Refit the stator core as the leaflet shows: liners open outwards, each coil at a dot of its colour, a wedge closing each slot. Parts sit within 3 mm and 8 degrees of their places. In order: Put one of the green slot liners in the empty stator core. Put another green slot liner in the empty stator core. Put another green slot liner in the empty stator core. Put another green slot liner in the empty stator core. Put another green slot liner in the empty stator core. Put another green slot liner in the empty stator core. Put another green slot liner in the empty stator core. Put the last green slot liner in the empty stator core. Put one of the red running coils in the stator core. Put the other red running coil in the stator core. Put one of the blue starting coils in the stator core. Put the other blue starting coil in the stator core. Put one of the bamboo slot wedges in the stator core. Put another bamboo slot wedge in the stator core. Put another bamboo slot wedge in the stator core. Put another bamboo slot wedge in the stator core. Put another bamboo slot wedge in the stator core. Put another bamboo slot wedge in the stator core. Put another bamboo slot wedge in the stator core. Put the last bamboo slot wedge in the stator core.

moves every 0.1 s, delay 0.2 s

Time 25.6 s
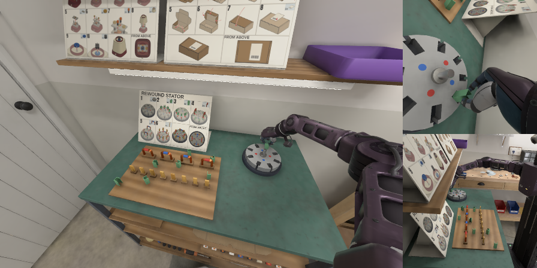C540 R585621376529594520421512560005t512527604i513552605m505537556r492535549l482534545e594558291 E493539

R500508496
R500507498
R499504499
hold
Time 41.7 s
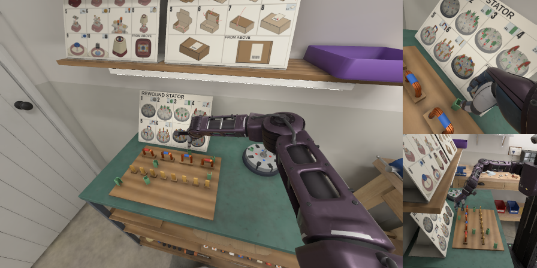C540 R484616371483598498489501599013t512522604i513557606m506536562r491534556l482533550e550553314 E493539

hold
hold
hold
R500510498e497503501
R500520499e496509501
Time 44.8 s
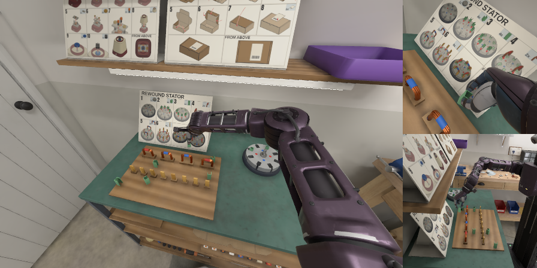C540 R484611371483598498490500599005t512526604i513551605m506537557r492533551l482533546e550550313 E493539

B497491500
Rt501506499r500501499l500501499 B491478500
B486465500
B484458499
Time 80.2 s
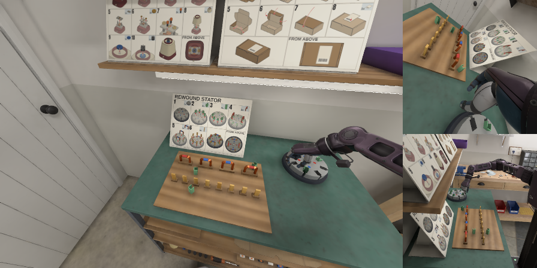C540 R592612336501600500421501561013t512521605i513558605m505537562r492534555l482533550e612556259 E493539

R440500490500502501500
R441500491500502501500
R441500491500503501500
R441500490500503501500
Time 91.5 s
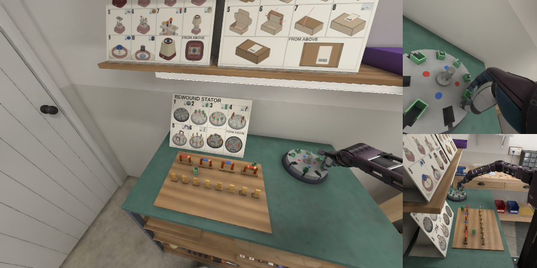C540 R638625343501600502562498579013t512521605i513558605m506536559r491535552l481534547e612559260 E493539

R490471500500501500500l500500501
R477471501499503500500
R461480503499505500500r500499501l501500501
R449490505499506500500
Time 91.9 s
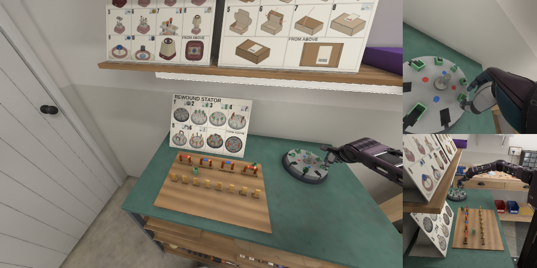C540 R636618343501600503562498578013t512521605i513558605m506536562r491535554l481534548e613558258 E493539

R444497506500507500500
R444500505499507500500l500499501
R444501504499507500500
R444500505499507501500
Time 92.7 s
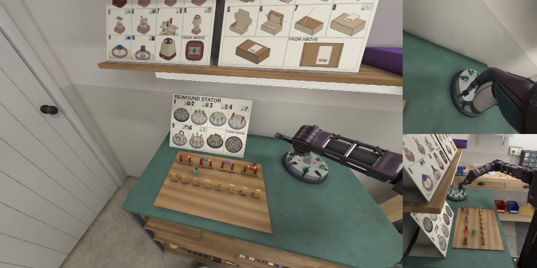C540 R595613347500600501576499565013t512521605i513558605m506536562r491534555l482533550e608557271 E493539

R447500504500508500500e463461542
R453503503499507500500e463472536
R463507502499505500500e469487528
R476508501e480495517
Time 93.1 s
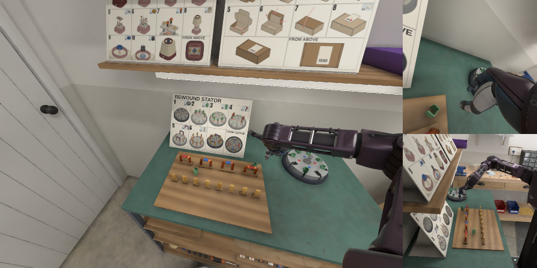C540 R573614349500600501582499557013t512521605i513558605m506536562r491534555l482533550e596546288 E493539

R489504500500501501500e492500507
hold
R500499499
hold
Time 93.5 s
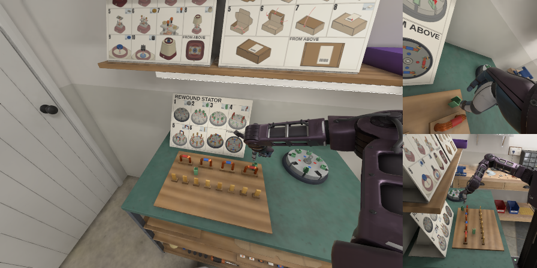C540 R562616350500600500584500554013t512521605i513558605m506536562r491534555l482533550e587542296 E493539

hold
R500510498500503499500
R501519497500505499500
R501524498500505500500
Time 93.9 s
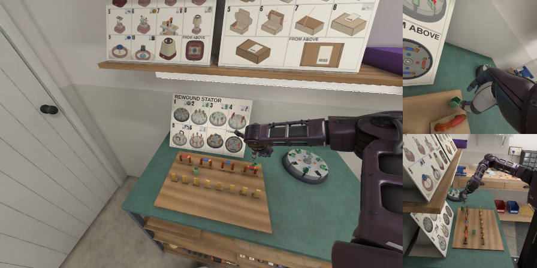C540 R562616350500600500585500553013t512521605i513558605m506536562r491534555l482533550e587542296 E493539

R501522499
R500517499
R499512498
R499506499
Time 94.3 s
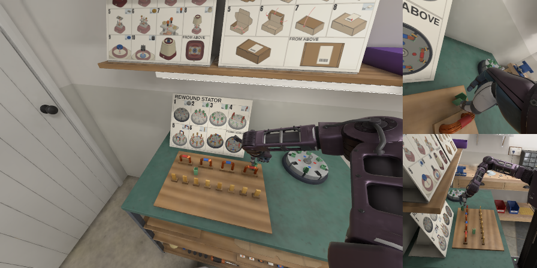C540 R563625349500600500588500548013t512521605i513558605m506536562r491534555l482533550e586547298 E493539

hold
hold
hold
hold
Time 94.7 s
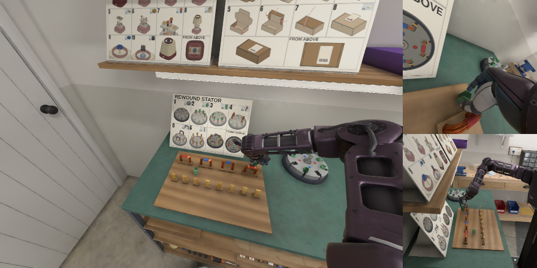C540 R563628349500600500588500548013t512521605i513558605m506536562r491534555l482533550e585549299 E493539

Rt500505500i500495500
hold
Rt500505500i500495500
Rt500504499i500496499m500500499
Rt501506498i501494498m500500498r500500498l500500498
Rm500500497
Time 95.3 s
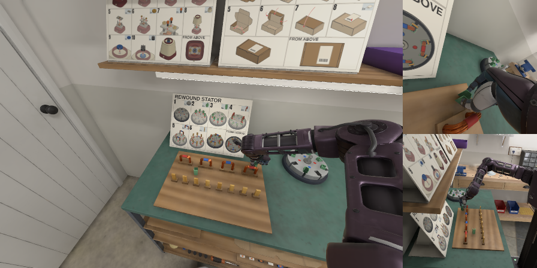C540 R563628349500600500588500548007t512526605i513553606m506536562r491534555l482533550e585549299 E493539

R499495499t501506499i501494499m500500497r500500498l500500498
R499488499m500500497r500500498l500500498e501492498
R499478499m500500497r500500498e502485496
R499467499r500500498l500501498e504479493
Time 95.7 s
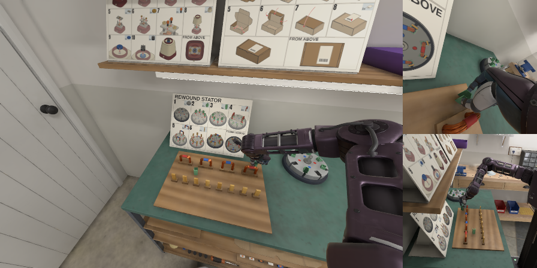C540 R563627349500600500588500548005t513527604i513552605m506536559r491534553l482533548e585549298 E493539

R504465499499496500500e509479488
R514469500499490502500t500505499i500495499r500501499e519483479
R522478501498484503500t500504499i500496499
R525487501497481503500t500503499
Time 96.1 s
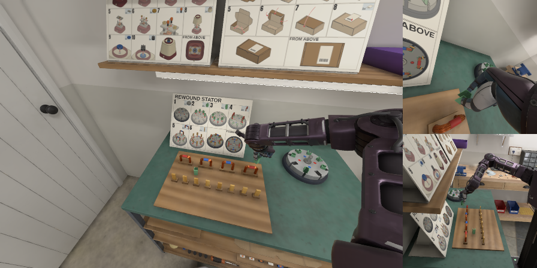C540 R565615349500600499586501552005t513527605i513552606m506537557r491534551l482534545e587541296 E493539

R525493501497481503500t500502499i501497499m500500501r500500501l501499501
R525495501497481503500i500498499e526516472
R525496502497481503500t500503499m500500502r500500502l501499502e524521473
R526498501497480503500t500506499i500495499r500500501l500500501e520522476
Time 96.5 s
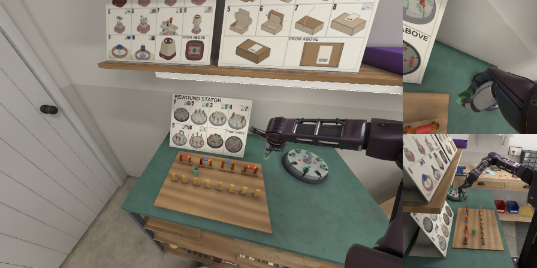C540 R574610350495600495569507572006t513526604i513552606m506536557r492534551l482534546e597540285 E493539

R526497501496480502500m500500499r500500499l500501500e515517480
R525497501496481502500i501494498l500501499e510508484
R525497502496481502500t500506499i501493498r500501498l500500498e507505488
R525496502497480502500t501505499i501495499l500500499e505503491
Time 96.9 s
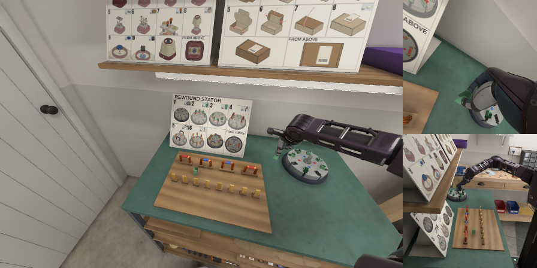C540 R585609351494599488547514587005t512527604i513552606m506536558r492534552l482534547e605548275 E493539

R525497501496480501500t501507498i501495499
R525497501496480500500t501505499
R524498502496481500500t500504499i500496499
R524499502496481500500t500503499m499500501r500499501l501500501
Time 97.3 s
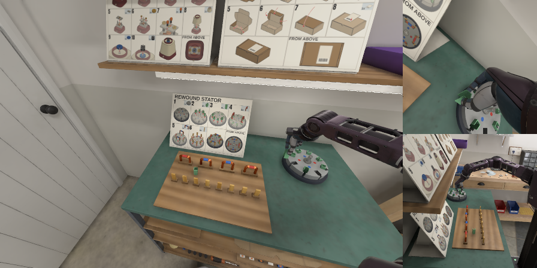C540 R596608351496598481521520596005t512527605i513552606m506536557r492535550l482534545e607549272 E493539

R523504501496481500500t500503499i500497499r500499502
R522512501496482499500i500498499m500500502l500499502
R516518501497487499500t500502499r500500502
R507520500498493499500t501504499i501496499
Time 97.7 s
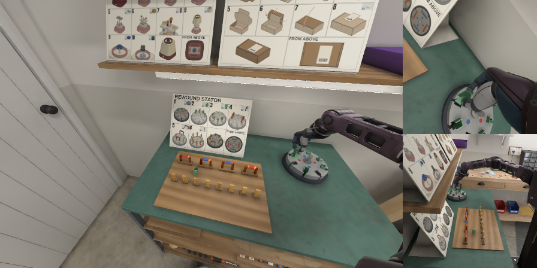C540 R606609352501597475495525597006t512526605i513552606m505536558r492534552l482534546e606550274 E493539

R501516499t501506499i501493499r500500499
R499508499t501507498i501493498m500500498l501501499
Rr500500498l501501498
Rt500505499i500495499r500501498
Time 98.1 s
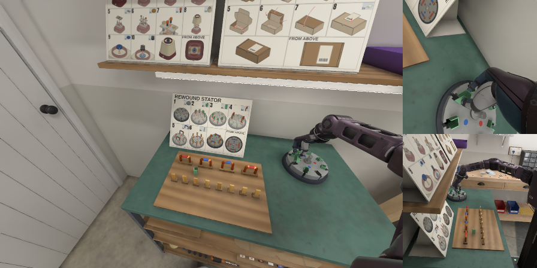C540 R610616352504596472486528595005t513526605i513552606m506536559r492534552l482533548e604553278 E493539

R499499499t500506499i501495499l500500499
Ri501494498m500500499
Ri501494498
Rt501504499i501496499
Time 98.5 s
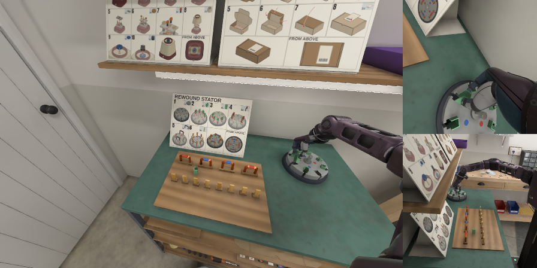C540 R610616352504596472487528595005t512527605i513552606m506536557r492535550l482534546e604553278 E493539

Ri500497499m500500501r500500501
R499500499l500500501
R499503499501501501500t500503499m500500502r500499502
R500506499502502502500t500504499i501495499
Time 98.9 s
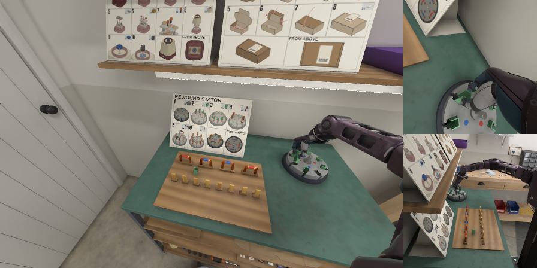C540 R610616352504596472487528595005t513526605i513552605m506536557r492535551l482534546e604553278 E493539

R500507499t500506498i501494498r499500500
R499506499t500507498i501493498m500500499r500501499l500500499
R498503502m500500498r500501498
R498501503
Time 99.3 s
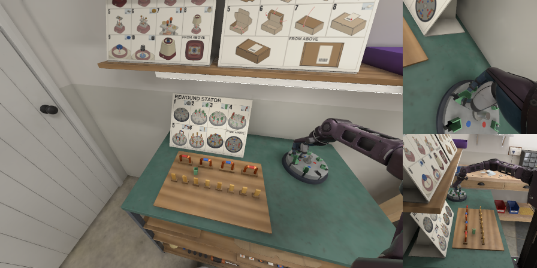C540 R610619352502597474488526596005t512527604i513552605m506536558r491534552l482534547e604554278 E493539

R499499501504500501500
R499499497508500501500
R500500494511500501500
R500502493512500502500
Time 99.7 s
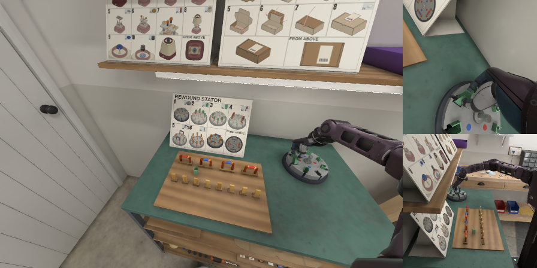C540 R610619353501597477488523597005t512527604i513552605m506536557r492535550l482534546e604554278 E493539

R500505494511500502500
R500507494510500502500
R500508495509500501500
R501508495507500501500
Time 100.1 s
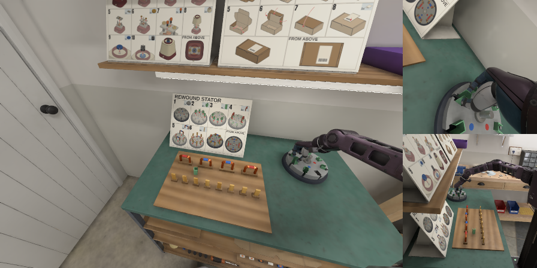C540 R610621351499600492487508599005t512527604i513552605m506536557r492535550l482534546e609556269 E493539

R501507497505500501500
R500506498
R499504499
hold
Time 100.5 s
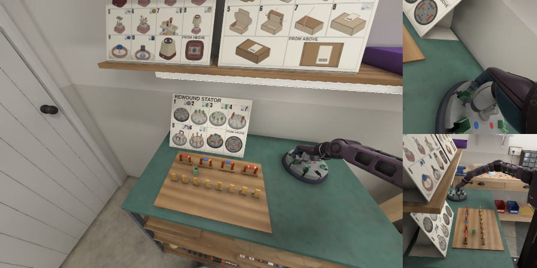C540 R611624350498600501487498599005t512527604i513552605m506536557r492535550l482534546e611558265 E493539

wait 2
Rt501503499i501497499
Rt499500500i500500501
Rt500498500i500502500
Rt500496500i500504500
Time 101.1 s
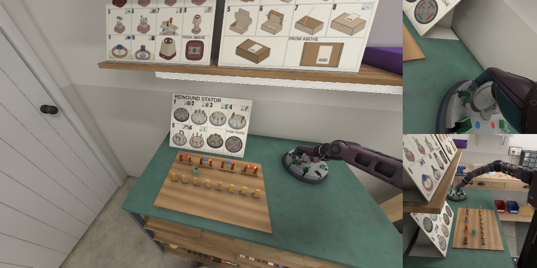C540 R611625350498600501487498599005t512526604i513552605m506536557r492535550l482534546e611558265 E493539

Rt500496500
hold
Rt500498500
hold
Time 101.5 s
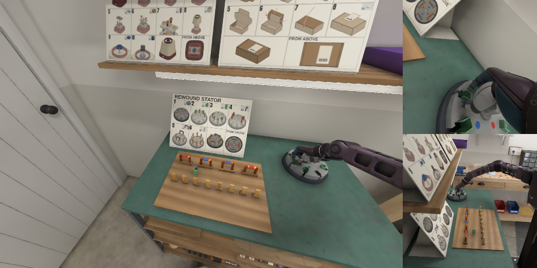C540 R611625350498600501487498599010t512523604i513556605m506536556r492535550l482534546e611558265 E493539

R499495499
R499488499
R494478499m500500502r500500502l500500501
R487469499499501500500m500500504l501499502
R473470498499502502500t501500500i500501500m500500504l501499502
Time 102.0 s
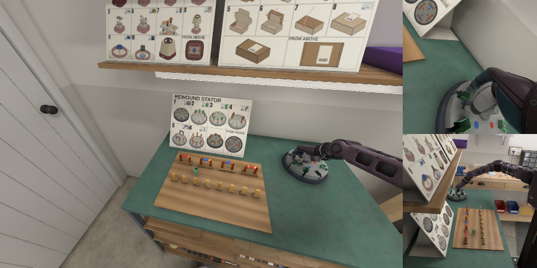C540 R611623350498600501487498599012t512522604i513557606m506536556r492535550l482534546e611558264 E493539

R457480497499503503500r500500502l501499502
R446491496499503504500m499500502
R441497496499503505500r500500502l500500502e498496505
R440500496500503505500e497495510
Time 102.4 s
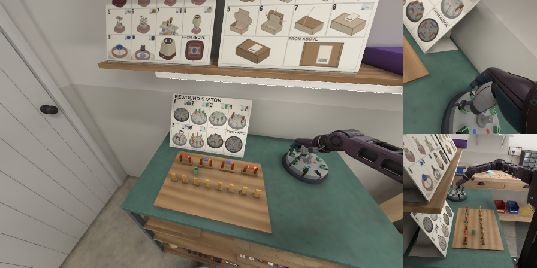C540 R601613350496600501490499599013t512521604i513557606m506536561r492535552l482533548e612556261 E493539

R440501495500503505500
R441501495499503505500i499500500r500499501
R441500495499504506500
R441501496500504506500
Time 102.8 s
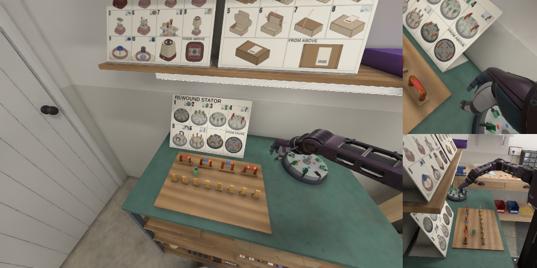C540 R577613348490599501494499600013t513521604i513558606m505536562r492535554l482533550e611556265 E493539

R441501496500504505500
R441501495500503505500
R442500495500503505500
R442500495500504505500
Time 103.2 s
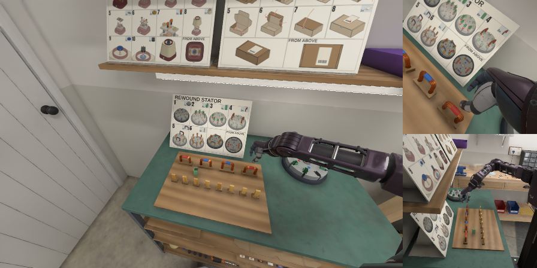C540 R553614346482598501499499600013t513521604i512558606m505536562r492534555l482533550e606556275 E493539

R442500496500504505500
R441501496500503505500
R441501495500503505500
R442501495500503505500
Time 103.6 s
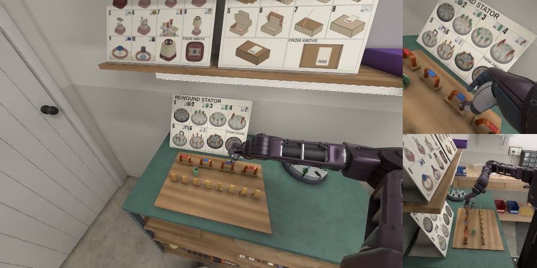C540 R529614345476597502504499600013t513521604i512558606m505536562r492534555l482533550e597558288 E493539

R442501495500503505500
R448504495500503504500e456486530
R459508496500503503500e462484523
R475507498501502502500
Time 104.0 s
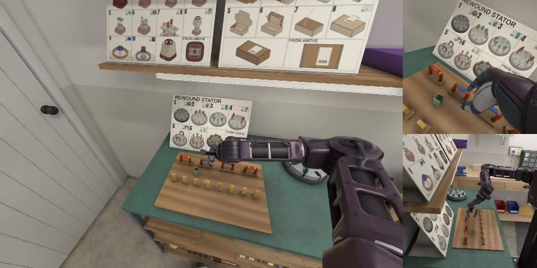C540 R505614343469595502509500600013t513521604i512558606m505536562r492534555l482533550e581562301 E493539

R489503498
hold
hold
R499500499
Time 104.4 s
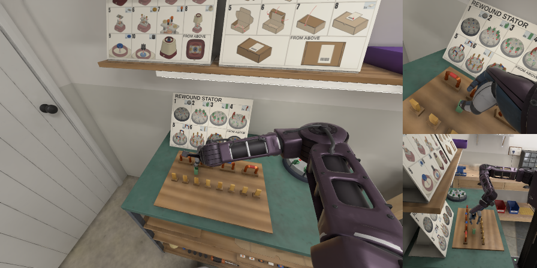C540 R493615342466594504512500599013t513521604i512558606m505536562r492534555l482533550e571557308 E493539

hold
hold
hold
hold
